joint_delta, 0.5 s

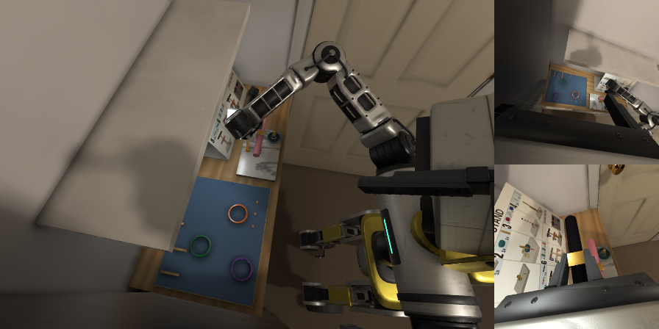R joints 123 47 -128 98 -103 113 136, 439 -417 260, -10 -76 -65, -99 13 0, 27. L joints 152 26 -68 75 -73 109 57, 317 90 680, 69 -27 -67, -21 -96 16, 110. Torso joints 421. Base. Camera 413 122 887, 3 -47 -88, -100 -5 -1

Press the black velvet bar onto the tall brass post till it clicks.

R490489502478500495496473 B500500500
